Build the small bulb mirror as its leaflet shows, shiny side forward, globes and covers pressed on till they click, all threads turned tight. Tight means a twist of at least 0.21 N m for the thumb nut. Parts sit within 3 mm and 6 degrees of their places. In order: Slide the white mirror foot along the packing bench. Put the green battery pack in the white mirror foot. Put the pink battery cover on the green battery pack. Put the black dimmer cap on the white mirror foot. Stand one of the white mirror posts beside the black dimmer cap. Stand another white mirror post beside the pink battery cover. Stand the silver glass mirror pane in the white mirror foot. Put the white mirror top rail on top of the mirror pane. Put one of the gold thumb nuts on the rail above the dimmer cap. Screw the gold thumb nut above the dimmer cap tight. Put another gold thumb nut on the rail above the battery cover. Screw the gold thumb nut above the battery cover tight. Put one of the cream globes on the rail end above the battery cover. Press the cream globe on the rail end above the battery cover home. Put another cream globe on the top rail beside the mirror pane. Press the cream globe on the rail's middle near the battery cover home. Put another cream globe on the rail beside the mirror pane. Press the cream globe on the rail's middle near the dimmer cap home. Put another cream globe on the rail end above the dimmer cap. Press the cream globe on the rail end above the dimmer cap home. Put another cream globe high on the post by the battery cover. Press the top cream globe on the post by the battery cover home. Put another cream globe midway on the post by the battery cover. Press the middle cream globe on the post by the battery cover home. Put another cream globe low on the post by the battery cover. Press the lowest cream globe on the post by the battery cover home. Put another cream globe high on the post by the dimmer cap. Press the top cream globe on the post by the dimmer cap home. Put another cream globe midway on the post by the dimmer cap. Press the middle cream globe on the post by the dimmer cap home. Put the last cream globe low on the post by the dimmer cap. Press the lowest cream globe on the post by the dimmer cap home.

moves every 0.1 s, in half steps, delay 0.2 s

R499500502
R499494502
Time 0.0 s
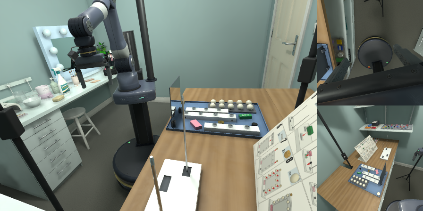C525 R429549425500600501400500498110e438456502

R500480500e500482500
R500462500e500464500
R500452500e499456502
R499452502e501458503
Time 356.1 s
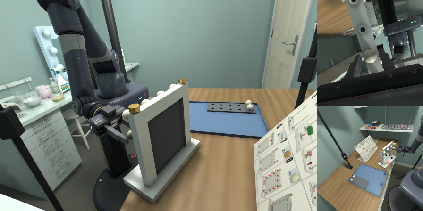C525 R476566349577525441561499579044e430467397

R486488503499468509500
R493488494500466511500
R498488490498466512500
R499490487498464512500
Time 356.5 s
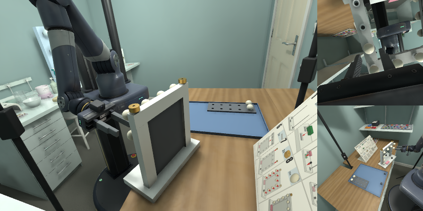C525 R469562354584528453548503588044e422463401

R501492487500464511500
R504492488499466509500
R504492488497466510500
R503492486498464512500
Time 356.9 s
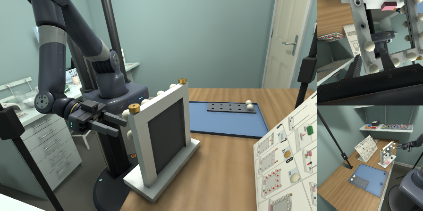C525 R468560351591535477523506597044e421463401

R503494486498466512500
R501494487498466512500
R501494487498466512535
R503494486500466511500
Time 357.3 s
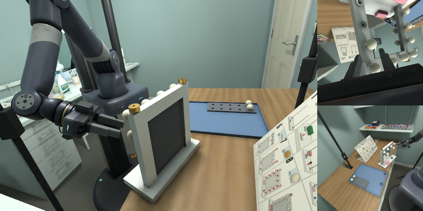C525 R469559348591542500496508600044e423466398

R504494488499466509500
R504494488497466510500
R504496488498466512500
R505496485498466512500
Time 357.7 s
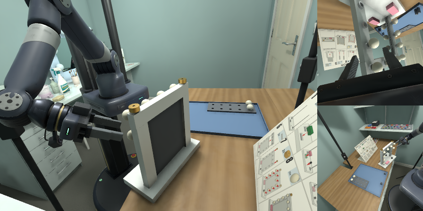C525 R469558345584550523469508595066e426471393

R505496485499466509500
R505496487499466509500
R506500489498466512500
R510504494498466512500
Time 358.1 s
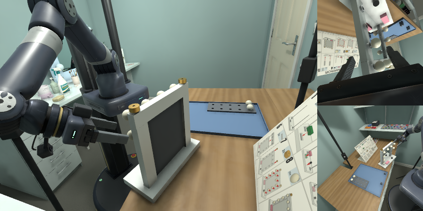C525 R470557341570556543445505583079e430478388

R515514505499470509500
R519524520500480504500
R517522525499490503500
R509512516
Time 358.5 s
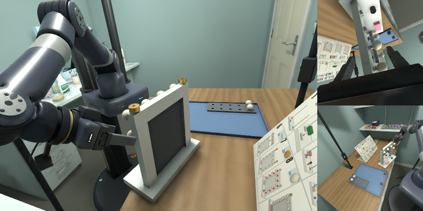C525 R472559340553562558426500567079e437487383

R502502506
R501500502
hold
hold
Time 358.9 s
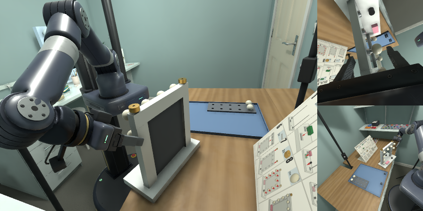C525 R475562343549563560423500563079e439487383

hold
R507508512499498498500
R515518522
R520522527
R517520525
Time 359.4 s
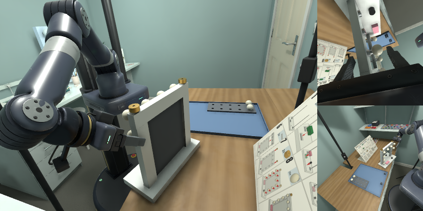C525 R476564345549562561422500563079e439486383

R511512515
R502502506500500500472
R499500503
hold
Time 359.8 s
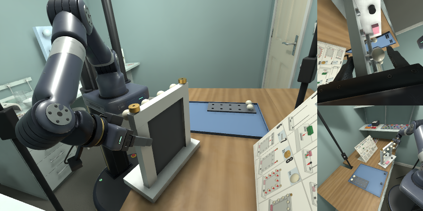C525 R479567348549562561422500563079e441485384

hold
hold
R497498503
R497498503500500500500
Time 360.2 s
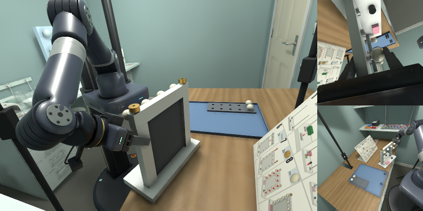C525 R479567348549562561422500563063e442485384

R497498503501500502500
R497498503502500504500
R497496503504500505500
hold
R497496503502500504500
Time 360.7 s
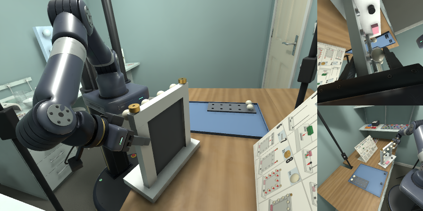C525 R479567348548562562422498562062e442486384

R497498503502500504517
R497498503501500502500
hold
hold
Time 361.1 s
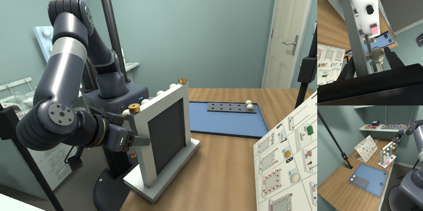C525 R479567349547562562422496563072e442486384

hold
R480474478
R465448456497500499500
R470430448491498499500
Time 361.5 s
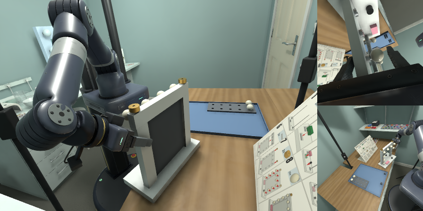C525 R479566348547562563422496563079e442486384

R489422453484498498500
R509414459477496496500
R528408469471494497460
R549412487468490500460
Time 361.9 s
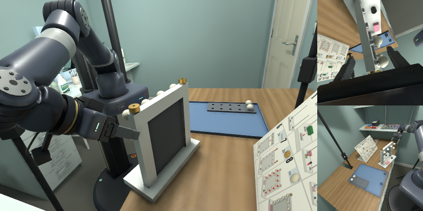C525 R474551336547567557421502562079e439486383

R562426503468486502460
R574444523473484502468
R580464543478480505500
R583484555483478505500
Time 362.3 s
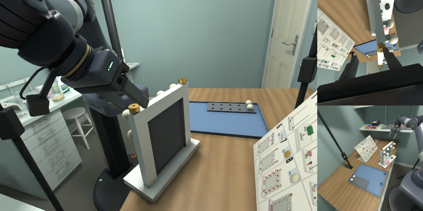C525 R486533334542579544416516552057e444477390

R585496565484476504500
R580508569487476505500
R576516570487474505500
R574522569487474505500
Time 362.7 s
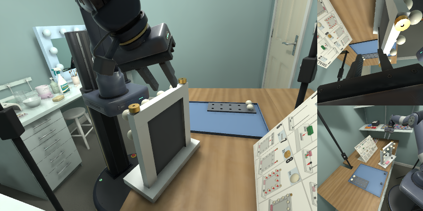C525 R504531347532586539408518534038e454467400

R572524570487474505500
R570530571487472505500
R570532571486470503500
R569534569487470501500
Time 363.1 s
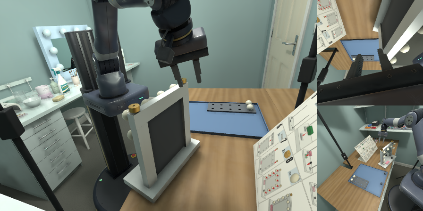C525 R521536362520591536402517513038e464462410

R567536570487470501500
R567540570486470502500
R565540568486470502500
R565540569485468500500
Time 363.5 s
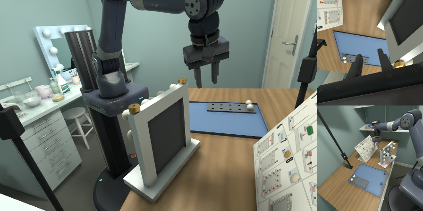C525 R536545378511595530402515488038e473462417

R565542568485468500500
R565544568484468498500
R565544569486468497500
R567546568485466495500
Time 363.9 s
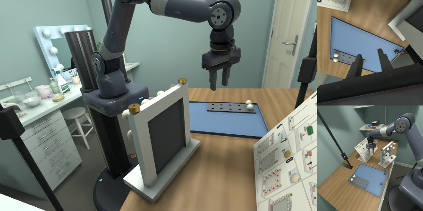C525 R551554393504598521408511464038e483464425

R566546566485466495500
R564546567484468493500
R564548567484468493500
R563548565486468493500
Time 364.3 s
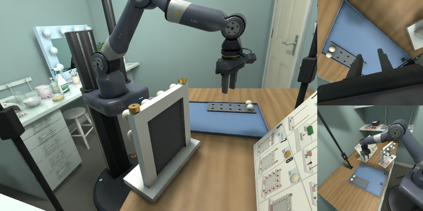C525 R566565408503599510421508440038e494469433

R566550566485468491500
R565550564485468489500
R565550564487470488500
R566552561487470488500
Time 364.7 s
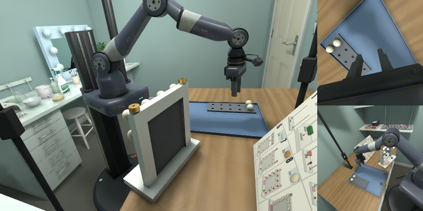C525 R581577423507600500438504422038e503476442

R568552561486470486500
R567552559488474487500
R563552554491480489500
R554546536495486489500
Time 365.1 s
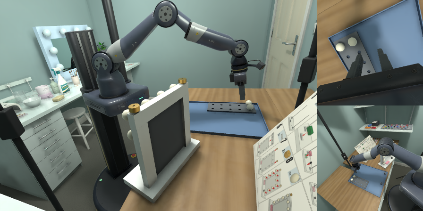C525 R596589436517598492458500409038e512487450

R541534520499494492500
R522518506500498496500
R507506501
R500498500
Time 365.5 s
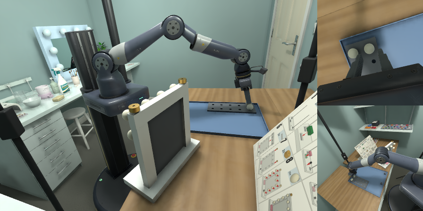C525 R607598444523597491466499406038e518500455

hold
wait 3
R495496498
hold
hold
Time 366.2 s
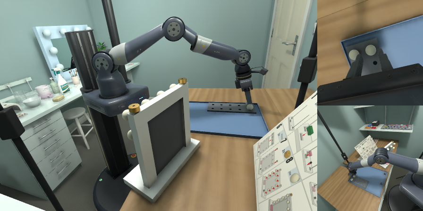C525 R607599444523597491466500406038e519502456

hold
R502520499499500498500
R507540497
R511546495
R508538494
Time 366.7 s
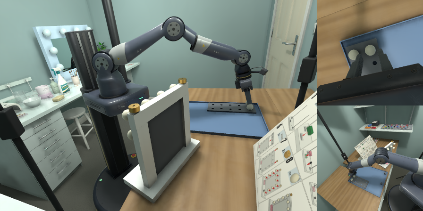C525 R608600444524597491466500406038e519502455

R503522497
hold
hold
R496498500500500500462
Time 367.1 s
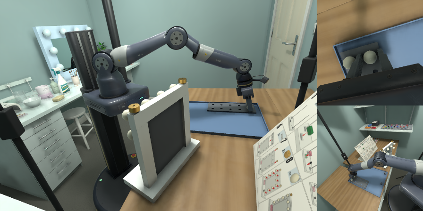C525 R610609443524597491466500406038e521511455

hold
hold
hold
hold
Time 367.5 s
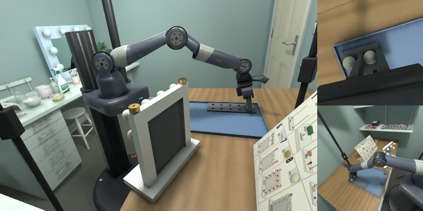C525 R610609443524597491466500406029e521511455

hold
R498466501
R498436501
R495420504504502498500
R487422510508504499500
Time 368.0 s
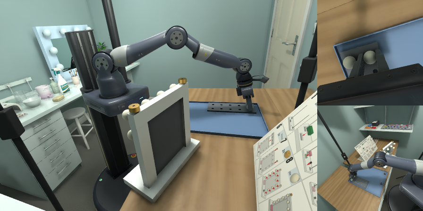C525 R610606443524597491466499406028e521509455

R467418516516510502500
R449412519524518505500
R434418514528522506500
R425428507529522508500
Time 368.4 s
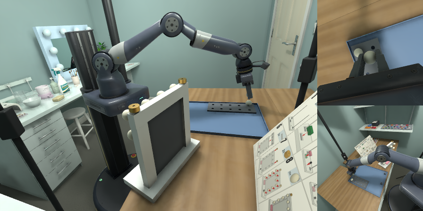C525 R607589445524597496462506408028e516495455

R420436500527524508500
R418444495527526508500
R417452488527526508500
R421456487527526508500
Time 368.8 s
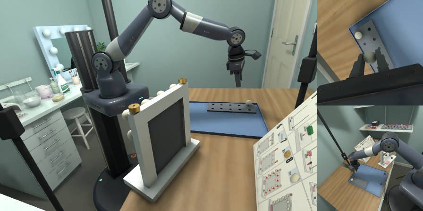C525 R592573446520597512447521418028e506476451

R422460484525526509500
R421464482525528509500
R425470481525528507500
R429472479522528506500
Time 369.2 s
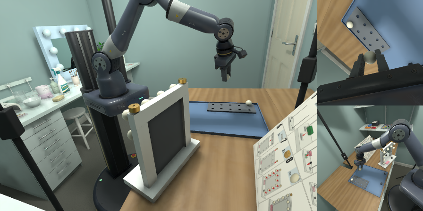C525 R575563443518594527430532436028e494464447

R431474479522528506500
R433476478522528506500
R435478479521528504500
R437480478521530504500
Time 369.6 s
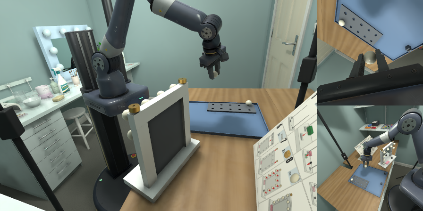C525 R559557439521589539417538460028e482456442

R439482478521530504500
R441484477520530502500
R443484476520530502500
R444484475520530502500
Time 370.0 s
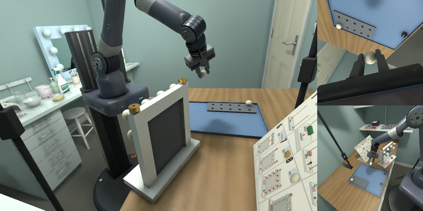C525 R546553434529583548409539486028e472450440

R447486476520530502500
R446488474518532501500
R451490475518530501500
R453490474518530501500
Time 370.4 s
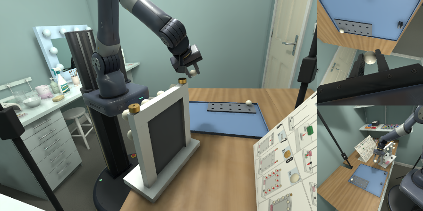C525 R534549428539576552409538514028e463447438

R453492474519532499500
R453492476519532499500
R455494475517532499500
R456494473517532499500
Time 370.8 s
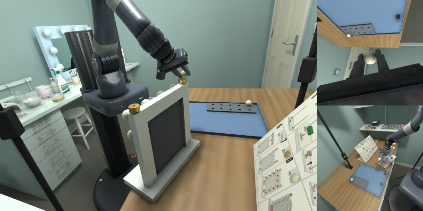C525 R524547422552568551415534541028e455445436

R456494473516532498500
R458496472516532498500
R459498474516532498500
R458498472516532496500
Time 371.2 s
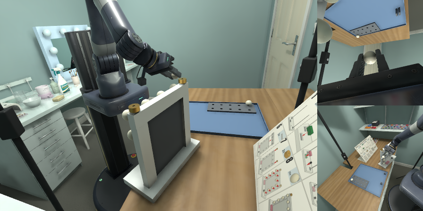C525 R514546416565561545429528565028e449444435

R460498471516532496500
R462498470516532496500
R462500470516532496500
R459500469517534495500
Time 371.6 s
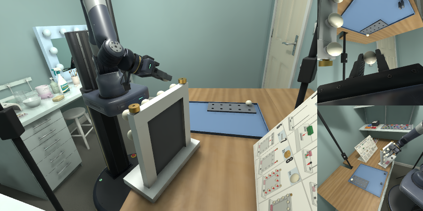C525 R505545410577554535448520583028e443443434

R458502467517534493500
R460502467515532494500
R462504466515532494500
R460506467515532494500
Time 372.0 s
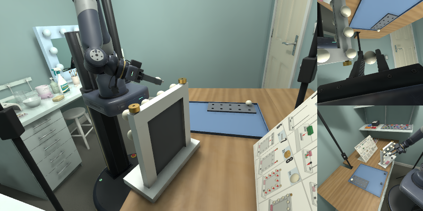C525 R497545403586547520472510595028e438444431

R460506465516532491500
R458508461516532491500
R460510460516532491500
R459512458515532489500
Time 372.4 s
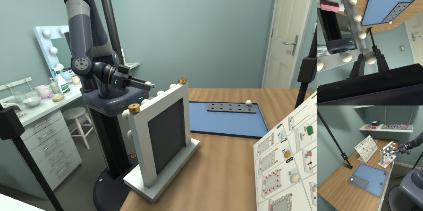C525 R488547395591541504496499600028e433445427

R459514458513530490500
R458518455515532489500
R456522451515532489500
R456528447514530488500
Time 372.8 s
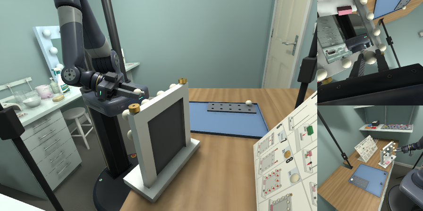C525 R479549386593534486520487597028e427449420

R460538441516530487500
R465546436515530485500
R475560433515528485500
R486572430517526484500
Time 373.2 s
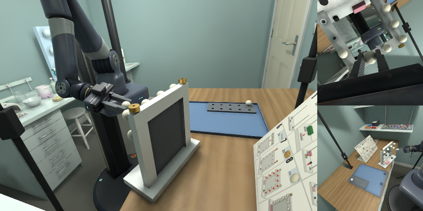C525 R470556373590529468540472588028e420456410

R505576438515520485500
R520576449513514488500
R526562463510510492500
R525546477506506493500
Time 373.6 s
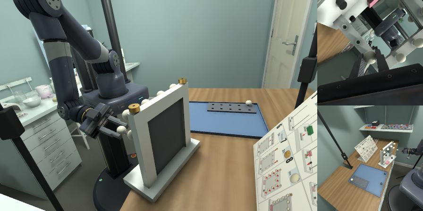C525 R467571359586523455550456575028e417473393

R515524489503504497500
R506508498
hold
R501498502
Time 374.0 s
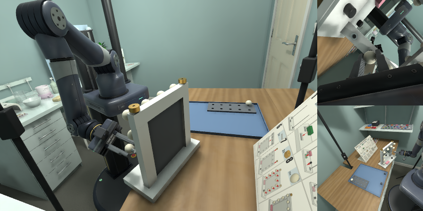C525 R471582353585521452552450569028e422484385

hold
hold
R503500501
hold
hold
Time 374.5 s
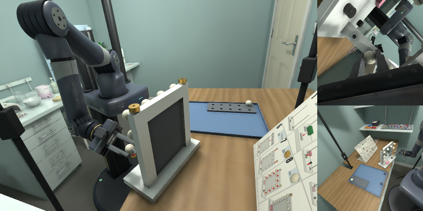C525 R472582353585521451552450569028e422484385

R501498502
hold
hold
R502502499
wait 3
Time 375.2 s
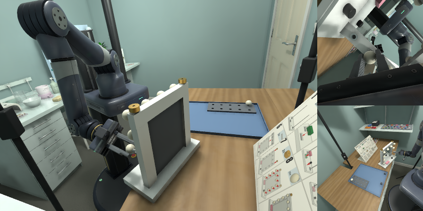C525 R472582353585521451552450569028e422485384

R501500502
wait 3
R510498492502502499500
R519498483
R520498485
R513498490
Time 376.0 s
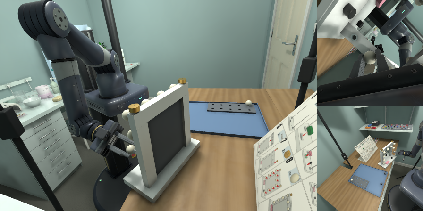C525 R473582352585521451552449569028e423485384

hold
R502498499
hold
hold
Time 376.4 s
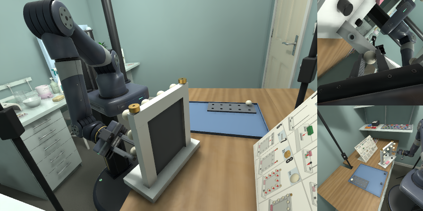C525 R476582349584522451553449568028e427485384

R504498498499500498508
R505498496
hold
hold
hold
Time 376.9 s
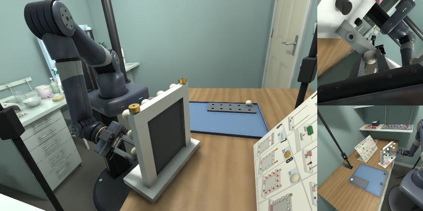C525 R477582349585521451552449568029e427485384

hold
hold
R501500502500500500515
hold
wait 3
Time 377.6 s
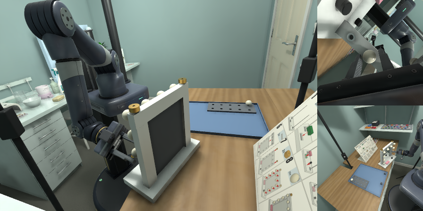C525 R477582349585521451552449568044e427485384

hold
R483494511
R455486527497498499500
R444478527491490499500
R461476511484480498500
R481478497480472498500
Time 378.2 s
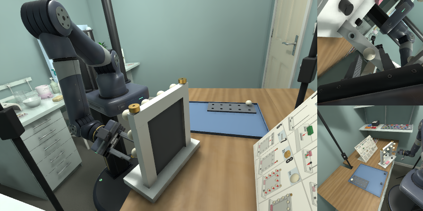C525 R472581351585520451552449569044e423484385

R490480491478468498500
R494482492478468500500
R498484490477468503500
R500486489478468505500
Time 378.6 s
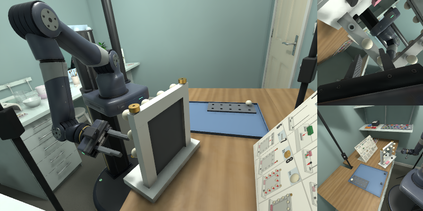C525 R467576352593513466536460584044e415485386

R500486489478470505500
R501488491481470506500
R503490492481468508500
R503492492480468508500
